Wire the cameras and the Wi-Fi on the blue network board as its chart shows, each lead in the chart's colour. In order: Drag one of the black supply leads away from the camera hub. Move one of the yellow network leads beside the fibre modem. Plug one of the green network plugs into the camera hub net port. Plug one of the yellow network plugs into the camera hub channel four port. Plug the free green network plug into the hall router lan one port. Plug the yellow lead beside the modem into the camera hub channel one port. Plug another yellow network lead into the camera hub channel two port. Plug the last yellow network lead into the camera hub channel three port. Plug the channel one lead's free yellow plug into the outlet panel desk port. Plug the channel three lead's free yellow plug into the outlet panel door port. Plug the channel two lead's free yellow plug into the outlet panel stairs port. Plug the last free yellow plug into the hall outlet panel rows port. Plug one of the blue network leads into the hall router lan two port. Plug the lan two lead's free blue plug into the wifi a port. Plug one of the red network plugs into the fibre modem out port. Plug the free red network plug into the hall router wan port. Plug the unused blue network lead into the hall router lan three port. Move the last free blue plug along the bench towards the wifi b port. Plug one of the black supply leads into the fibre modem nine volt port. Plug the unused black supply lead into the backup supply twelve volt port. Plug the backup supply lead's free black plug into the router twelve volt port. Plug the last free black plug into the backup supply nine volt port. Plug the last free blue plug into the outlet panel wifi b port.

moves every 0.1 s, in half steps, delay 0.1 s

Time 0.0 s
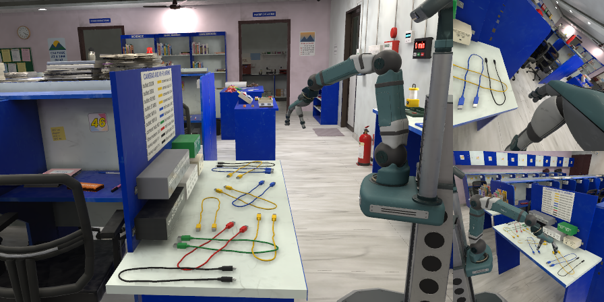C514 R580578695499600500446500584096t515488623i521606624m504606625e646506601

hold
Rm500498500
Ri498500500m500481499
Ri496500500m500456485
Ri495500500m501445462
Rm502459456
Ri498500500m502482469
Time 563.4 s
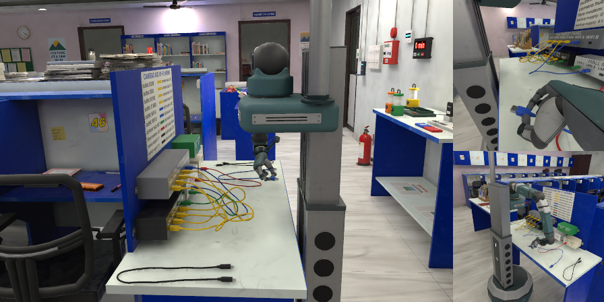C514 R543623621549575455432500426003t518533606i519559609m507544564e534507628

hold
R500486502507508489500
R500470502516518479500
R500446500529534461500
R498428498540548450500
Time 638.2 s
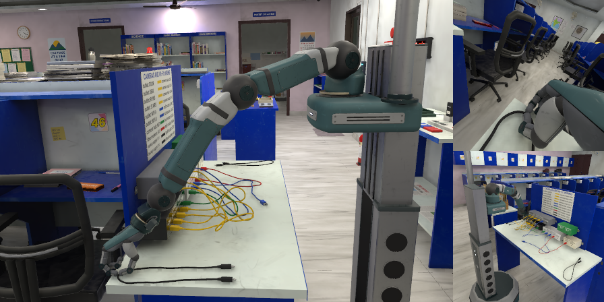C514 R424635466500595469400500501000t518537605i519552607m506544572e507520507

Ri500498500m500500497
R500498502t500502499m500500497
R500492502t500503499i500497499m500500497
R500484500m500500497
R500474500t500504499m500500497
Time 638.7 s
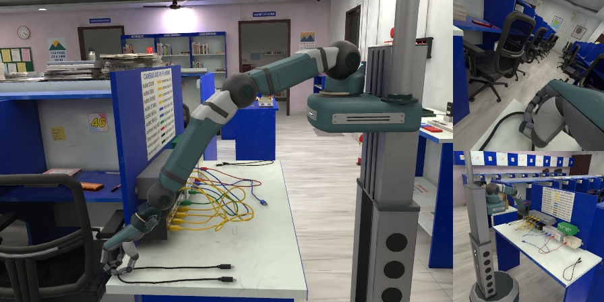C514 R423634466499595469400500501000t518538606i519552607m506544568e507520507

R500466500i501497498m500500497
R500462502m500500497
R500464500i501496498m500501498
R500472500t500504498m500501498
R500482500
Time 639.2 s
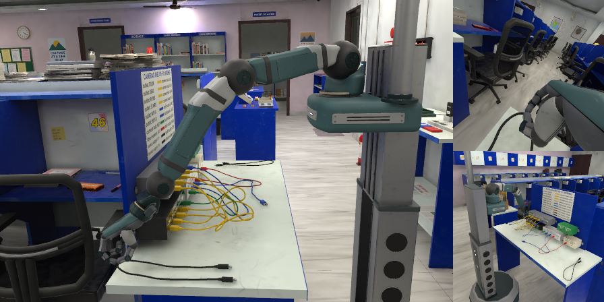C514 R423625466499595469400500501000t518538606i520552608m506545564e506509507

Rt500505498
hold
Ri500495497
Ri501495497
R504496500t501505497
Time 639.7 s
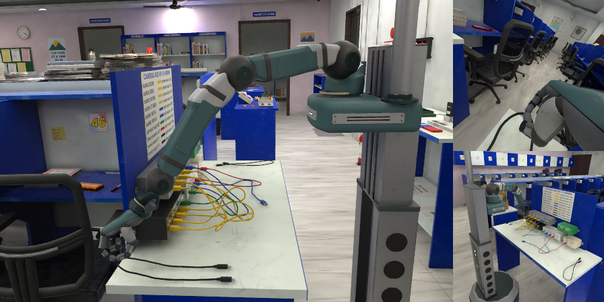C514 R423624467499595469400500501000t518538607i519552608m506545563e505508507

R510484499
R518466500t500506497
R532442501500500498500i500494497
R544422500500498498500
R552412497500498498500i501494496
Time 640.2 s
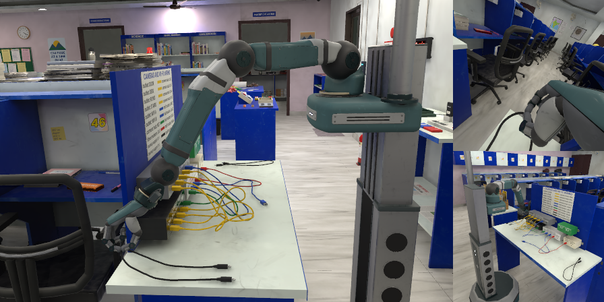C514 R430613467500595468400500501000t518538607i519552608m506545563e506493506

R554408497500498496500
R556404497500498496500t501507496
R558404498500496498500
R558406498502496498500
R560408498501496494500
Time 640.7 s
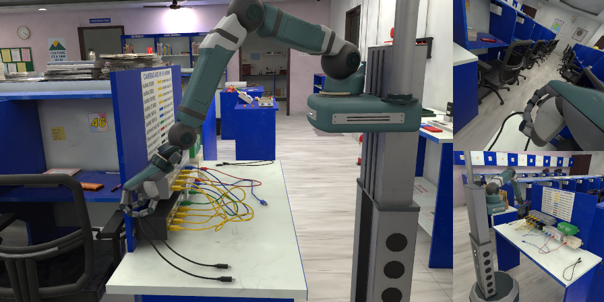C514 R444589467501595468400501498000t518538607i520552608m506545563e514465506

R562410500505496489500
R566414502507494485500
R571416505508494483500
R573416507510494481500
R573416507510494479500
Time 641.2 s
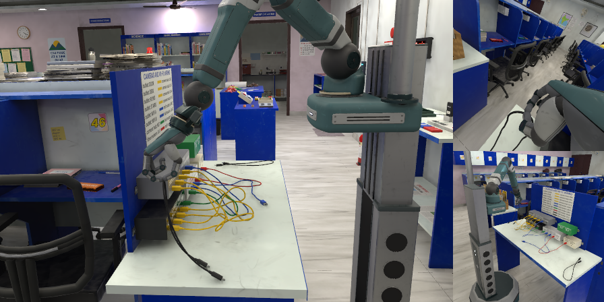C514 R461567468513595473401512495000t518538607i520552608m506545563e529443510

R573416505510494479500
R573418505510494479500
R573420509510496479500
R570426519510500479500
R566438536508504481500
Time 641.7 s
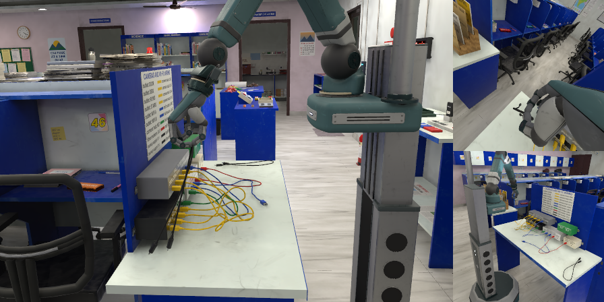C514 R480547472530594482405529494000t518538607i520552608m506545563e547428517

R560454556506514481500
R554468577506522481500
R551478589504530480500
R549482596504534482500
R548484600504536482500
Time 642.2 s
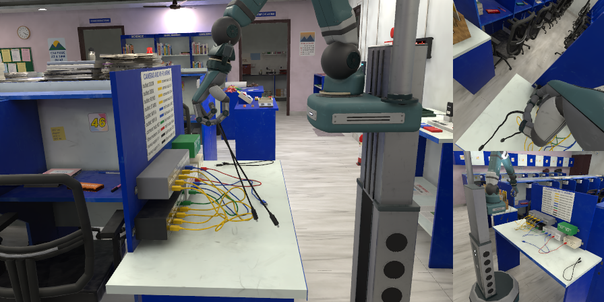C514 R495538491540589478411543514000t518538607i520552608m506545563e561420528

R548484602504538482500
R548484602504540482500
R548482602502542482500
R548482602502546482500
R546484602502548484500
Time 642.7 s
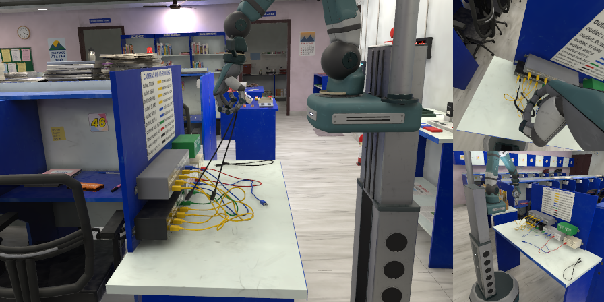C514 R508534515542583464429555545000t518538607i520552608m506545563e575417536

R542486604500550484500
R536488605501552486500
R524492606499556490500
R513496609500558496500
R507500610500558498500
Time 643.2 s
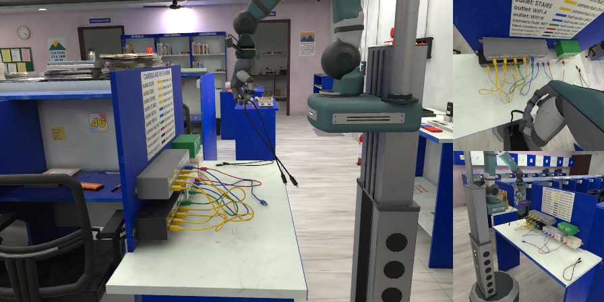C514 R515531541527580447463560571000t518539607i520552608m506545563e583416538

R505500610500558498500
R503500610500556500500
R503500610502554502500
R503500610503552506500
R503500610505550510500
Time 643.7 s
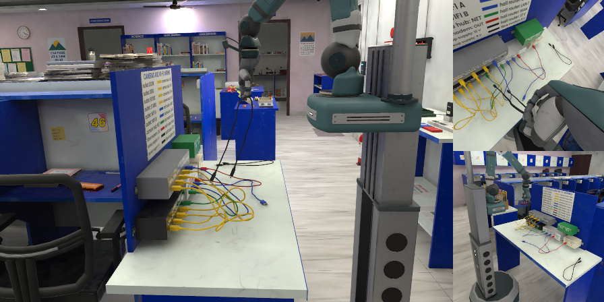C514 R515531566501580440497560580000t518539607i520552608m506545563e580416540

R503500610507548511500
R505500610509546511500
R505500612509544513500
R501502614509540511500
R497504613507536509500
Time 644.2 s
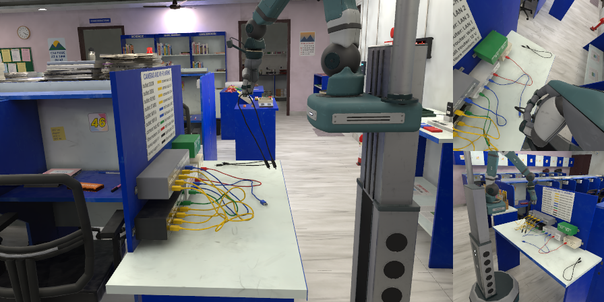C514 R514531596469582452527556579000t518539607i520552608m506545563e575417548

R489506614505534508500
R481510612503532506500
R479510598502528504500
R488508559
R498502524502506502500
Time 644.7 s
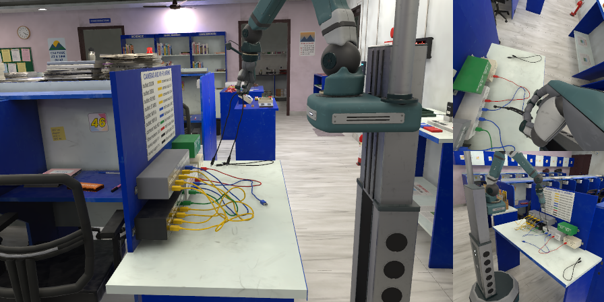C514 R509533620455581463542556571000t518539607i520552608m506545563e567421561

hold
hold
hold
hold
hold
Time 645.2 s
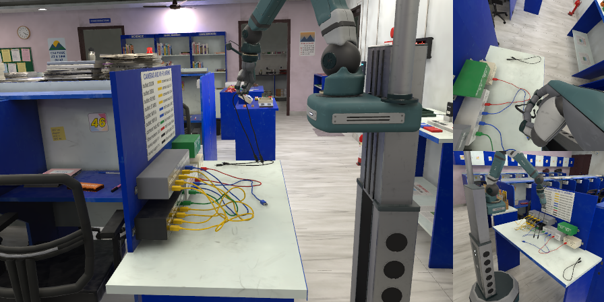C514 R510533621455581464542556571000t518539607i520552608m506545563e567421561

R498500500
hold
hold
hold
hold
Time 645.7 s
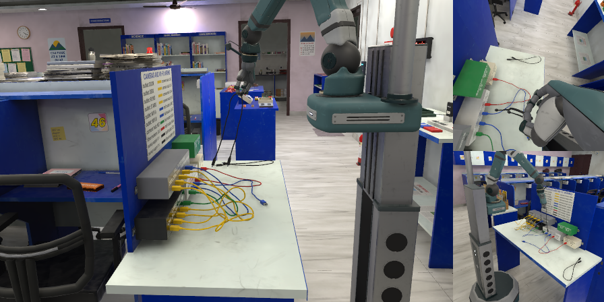C514 R509533621455581464542556571000t518539607i520552608m506545563e567421561

hold
R488504541498512500500
R476510583498522502500
R468516606498526502500
R470516607498524502500
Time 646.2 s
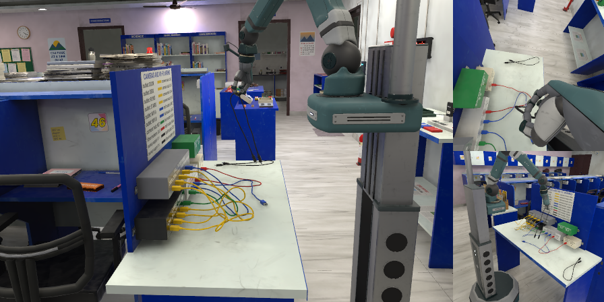C514 R505535634450580468550557565000t518539607i520552608m506545563e562426571

R472512603500524502500
R472512601500524504500
R470514601500524504500
R469516599498526504500
R468520589498528504500
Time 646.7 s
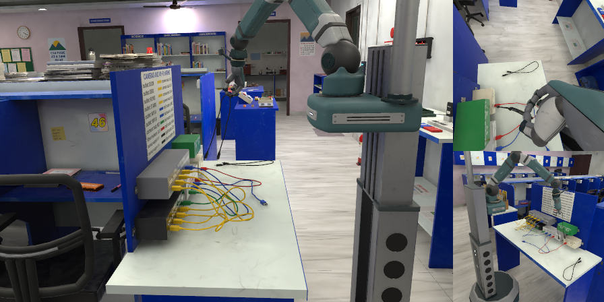C514 R497539661443579478562559552000t518539607i520552608m506545563e553440588

R469522577498528504500
R470522565500526504500
R472522559500526504500
R475520551500522504500
R480516544500518504500
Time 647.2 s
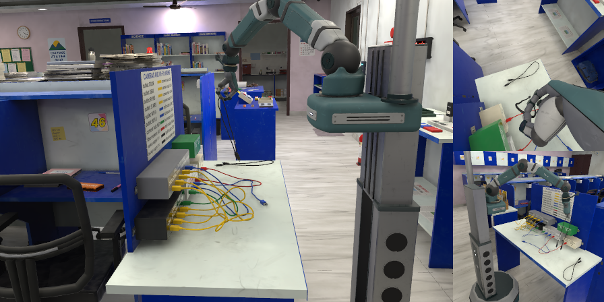C514 R489544678437577490570562536000t518539607i520552608m506545563e547455599

R482514538500516504500
R483514534500514502500
R487512527500510502500
R492506519500506502500
R497502508
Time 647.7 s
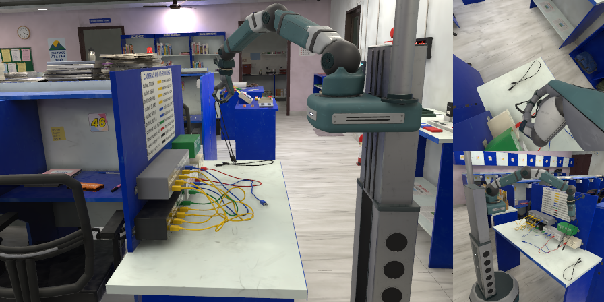C514 R486547686435576497572563529000t518539607i520552608m506545563e545464603

hold
hold
hold
hold
hold
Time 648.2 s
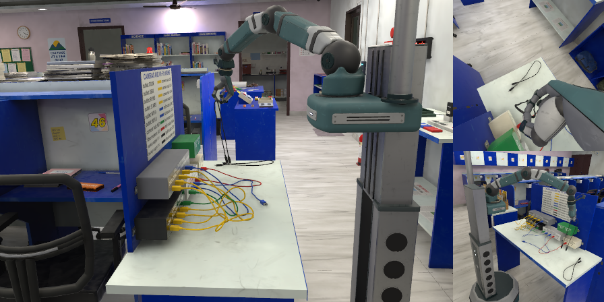C514 R485547687434575497572564528000t518539607i520552608m506545563e544465604

hold
R500498498
hold
hold
hold
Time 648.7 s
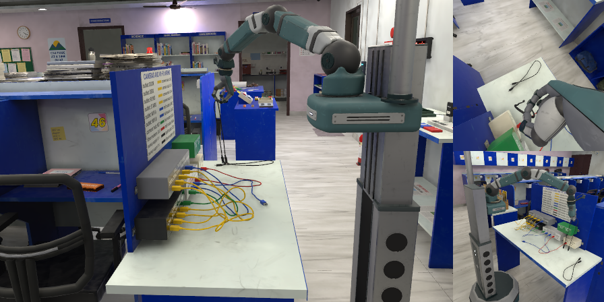C514 R485547687434575497572564528000t518539607i520552608m506545563e544465604

hold
R500500500
hold
hold
hold
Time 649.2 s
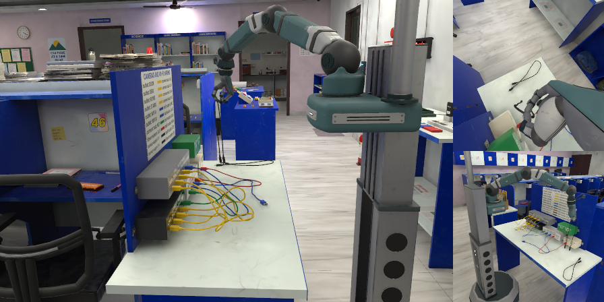C514 R485547687434575497572564528000t518539607i520552608m506545563e544465604

hold
hold
hold
hold
hold
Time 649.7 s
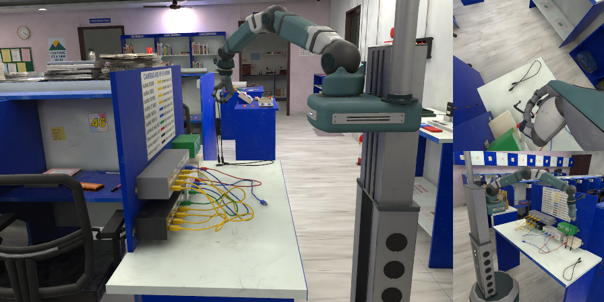C514 R485547687434575497572564528000t518539607i520552608m506545563e544465604

hold
hold
hold
hold
hold
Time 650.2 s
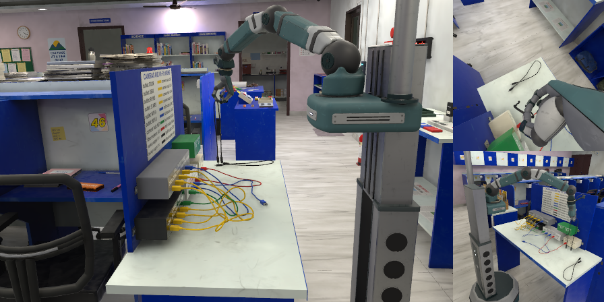C514 R485547687434575497572564528000t518539607i520552608m506545563e544465604

hold
hold
hold
hold
hold
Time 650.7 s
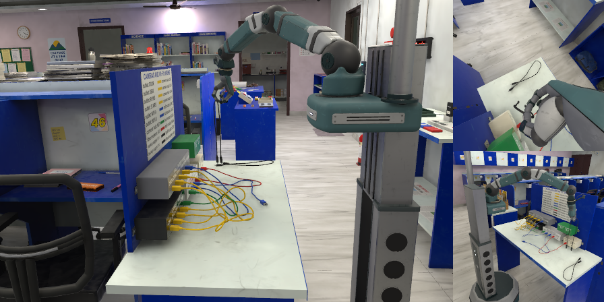C514 R485547687434575497572564528000t518539607i520552608m506545563e544465604

hold
hold
hold
R502508500
R504520500
R508536499500502500500
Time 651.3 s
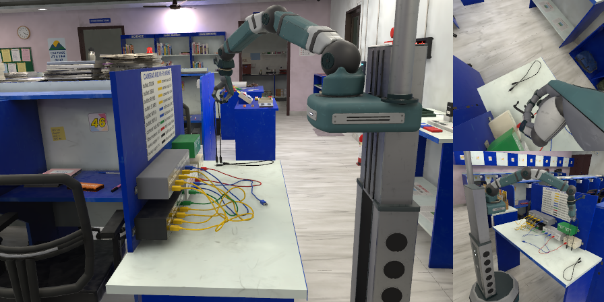C514 R486548687434575497572563528000t518539607i520552608m506545563e544465604

R512548499
R526552497500504500500
R542548496500506500500
R558544494500508500500
R566542494500508500500
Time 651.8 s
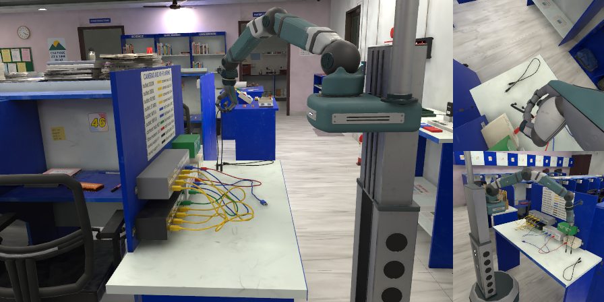C514 R492560686434575499573564526000t518539607i520552608m506545563e547466605

R568540493500510500500
R568542493500510500500
R566544496500510500500
R564548496500510500500
R562554496500510500500
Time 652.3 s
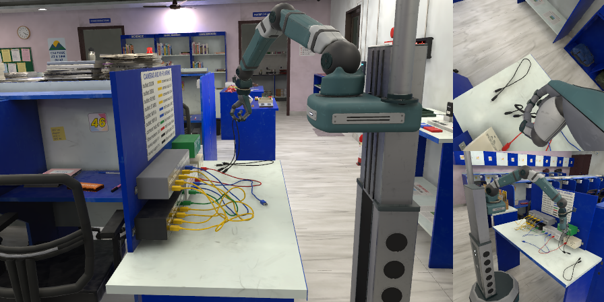C514 R509572685434575505575564520000t518539607i520552608m506545563e553463607

R558556494500508500500
R556556495500508500500
R554558495500508500500
R554562495498510500500
R552560497500508500500
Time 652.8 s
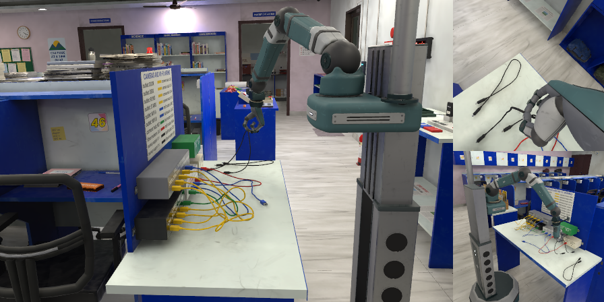C514 R523586684435575510576564514000t518539607i520552608m506545563e558468612

R552562495500508500500
R550562495500508500500
R548564495500510500500
R546566498500508500500
R546566498500508500500
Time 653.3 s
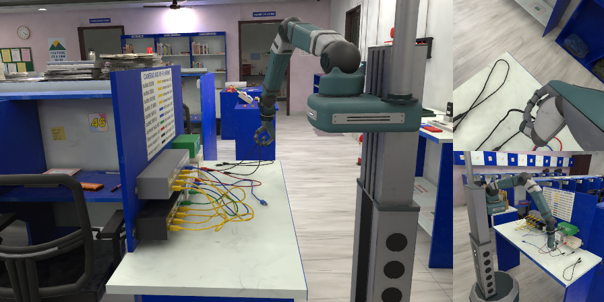C514 R536603683436575515577564508000t518539607i520552608m506545563e563477617

R546566496500508500500
R544564496500508500500
R542562496500508500500
R540558496500508500500
R538550496500508500500
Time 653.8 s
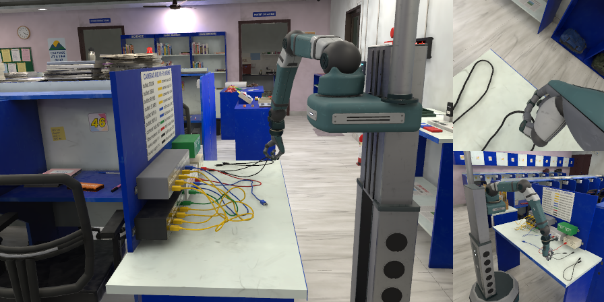C514 R547620682437576519577563502000t518539607i520552608m506545563e567489621

R534542497502506500500
R530536497502506500500
R522526498
R516518498500502500500
R508508499500502500500
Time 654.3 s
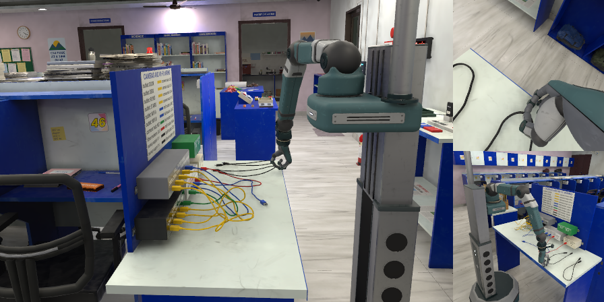C514 R554629681438575522577564499000t518538607i520552608m506545563e571496622

R504504500
hold
hold
Rt501506497
Rt499499502i498502501m500500502
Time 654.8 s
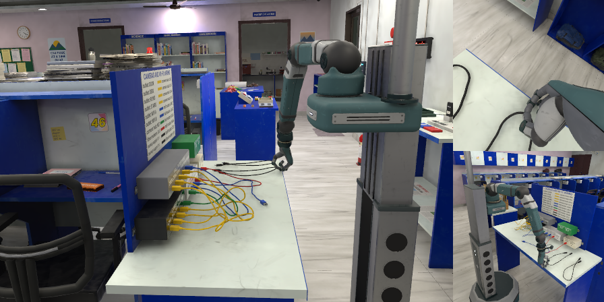C514 R555630681438575523577564498000t518538607i520552608m506545563e571496622

Rt498485507i497519507m500499507
Rt496473509i495531508m500500508
Rt497477506i497528506m500500506
Rt498485502i497524503m500500505
Rt499493500i497522501
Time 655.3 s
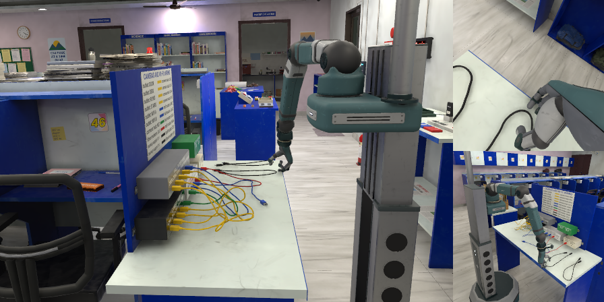C514 R555628682438575523577564499030t514513615i517573615m506544572e571496622

Ri498520500
Ri498522500
Ri498523500
Rt502500500i498523500
Ri498524500
Rt501500500i498525500
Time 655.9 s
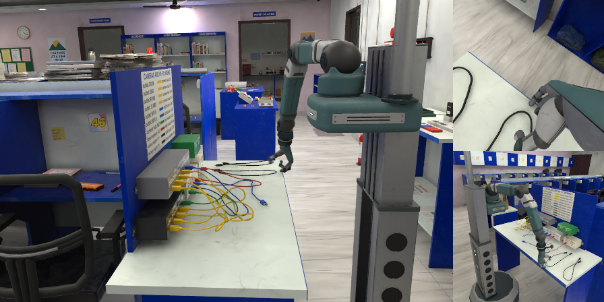C514 R555628682438575523577563499036t515509615i516578615m506544574e572495622

Ri498527500
R495514494i498528500
Ri498529499
R495514494i498529499
R495510494i498530498
R495502494i498531498
R495488494i498530498
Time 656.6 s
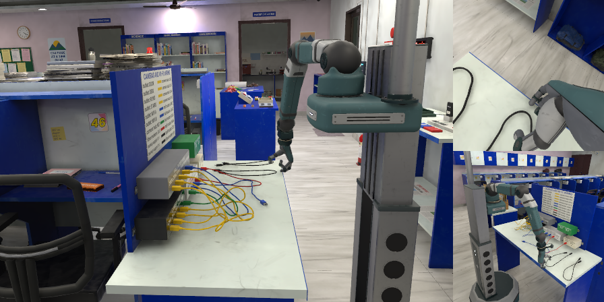C514 R555627682438575523577563499039t515509615i515582616m506544574e571494622

R497474494
R504462496
R502460498i499512497
R498466500i501483502
R496478498i501476502
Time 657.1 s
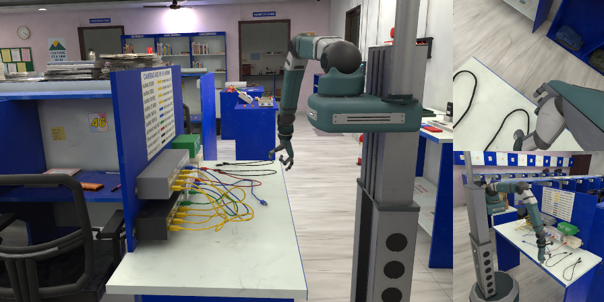C514 R555619681438575523577564498052t515509615i513609614m506544574e572486621

Ri501479501
R498496500i501490500
R500500502
hold
R498500500500498500500t500503496i500494493
